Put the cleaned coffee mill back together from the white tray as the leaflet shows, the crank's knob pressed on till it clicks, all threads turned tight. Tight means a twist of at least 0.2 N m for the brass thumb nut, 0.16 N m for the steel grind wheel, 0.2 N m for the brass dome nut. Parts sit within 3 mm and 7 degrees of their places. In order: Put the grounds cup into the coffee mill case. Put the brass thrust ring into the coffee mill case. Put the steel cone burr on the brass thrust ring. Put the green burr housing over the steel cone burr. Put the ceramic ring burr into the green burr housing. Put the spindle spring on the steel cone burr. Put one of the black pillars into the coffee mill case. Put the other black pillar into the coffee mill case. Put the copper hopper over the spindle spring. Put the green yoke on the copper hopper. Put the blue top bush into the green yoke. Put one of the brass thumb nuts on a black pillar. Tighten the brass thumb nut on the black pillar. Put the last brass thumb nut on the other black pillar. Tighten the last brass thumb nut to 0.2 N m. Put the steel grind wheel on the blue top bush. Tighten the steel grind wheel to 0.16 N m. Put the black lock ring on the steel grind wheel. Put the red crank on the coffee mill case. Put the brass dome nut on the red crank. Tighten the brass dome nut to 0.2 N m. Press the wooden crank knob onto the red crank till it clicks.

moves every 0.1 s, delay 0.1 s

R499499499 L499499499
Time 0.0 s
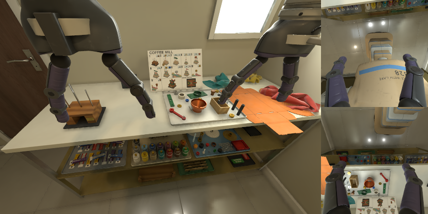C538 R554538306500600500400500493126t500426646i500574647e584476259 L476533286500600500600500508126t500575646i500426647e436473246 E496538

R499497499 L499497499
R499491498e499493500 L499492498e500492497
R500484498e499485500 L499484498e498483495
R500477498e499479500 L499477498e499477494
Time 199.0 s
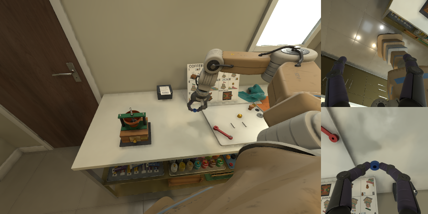C542 R547615371501598520400500505017t500484646i500517646e591533333 L395539245500600500581500559126t500575646i500426647e412474190 E464542

R443478485499476500500
R441476485500476500500e458476509
R440476485500476501500e456477506
R441476486499476501500e455478503
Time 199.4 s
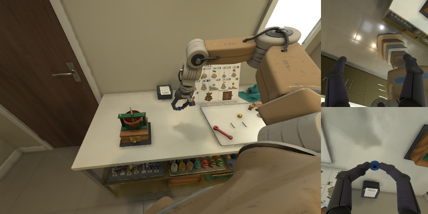C542 R523605365494598518405500470017t500484646i500517646e576522338 L395539245500600500581500559126t500575646i500426647e412474190 E464542

R442477486499477501500e455481500
R442477486500477500500
R442477486500477500500
R441477486500476501500
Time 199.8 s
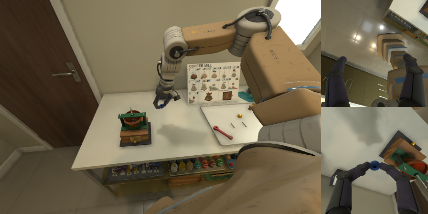C542 R499596360488598515420500440017t500484646i500517646e557514338 L396539245500600500581500559126t500575646i500426647e412474190 E464542

R443478486500477501500
R446478486500478501500
R454481488500481501500
R464485491500485501500
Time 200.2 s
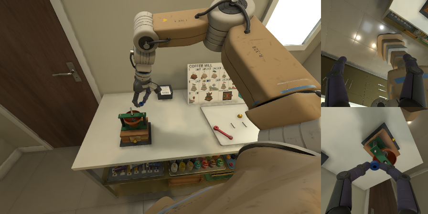C542 R475587354484598509445499417017t500484646i500517646e537509333 L396539245500600500581500559126t500575646i500426647e412474190 E464542

R478490495501490501500
R492495498
hold
R502499499
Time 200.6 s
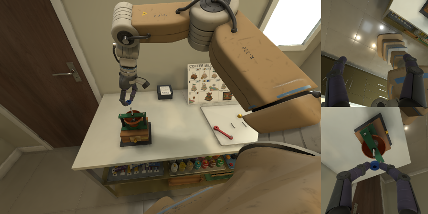C542 R464583352482598507459499409017t500484646i500517646e528508329 L396539245500600500581500559126t500575646i500426647e413474190 E464542

hold
hold
hold
R503500500
R504500500
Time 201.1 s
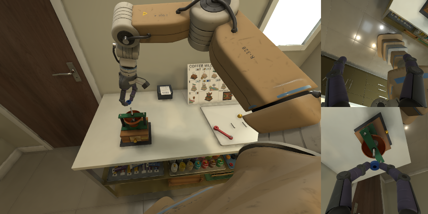C542 R464583352482598507458499409017t500484646i500517646e528508329 L396539245500600500581500559126t500575646i500426647e412474190 E464542

hold
hold
R501500499
R502506499
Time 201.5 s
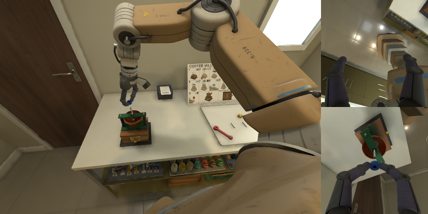C542 R464584352482598507458499409017t500484646i500517646e529508329 L396539245500600500581500559126t500575646i500426647e412474190 E464542

R502512499
R502512500
R502510500
R502508499
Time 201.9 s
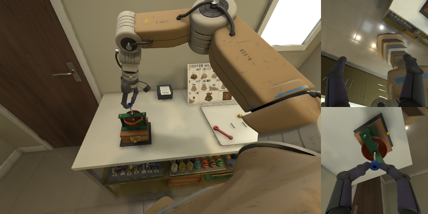C542 R464588352482598507458499409017t500484646i500517646e529510330 L396539245500600500581500559126t500575646i500426647e412474190 E464542

R502505499e499501500
R501502499
R501500499
hold
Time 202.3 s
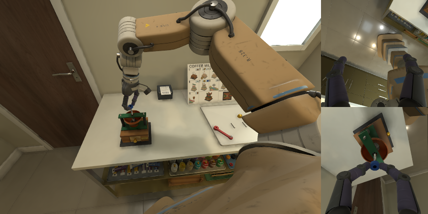C542 R465591352482598507458499409017t500484646i500517646e529511331 L396539245500600500581500559126t500575646i500426647e412474190 E464542

hold
R502510499
R502520499
R501525499
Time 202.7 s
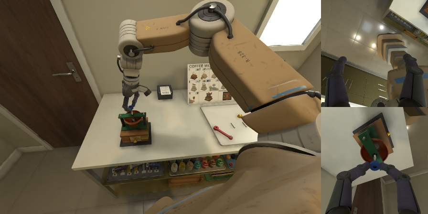C542 R465594352482598508458499409017t500484646i500517646e529512331 L396539245500600500581500559126t500575646i500426647e412474190 E464542

R501523500
R502517499
R502510499
hold
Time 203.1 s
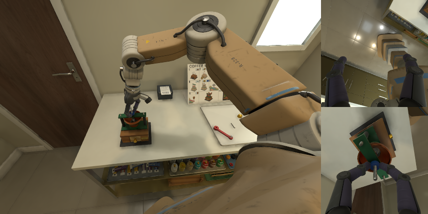C542 R465602352482598507458499409017t500484646i500517646e529517333 L396539245500600500581500559126t500575646i500426647e412474190 E464542

hold
hold
Rt500512496i500484494
Rt500505498i500492498
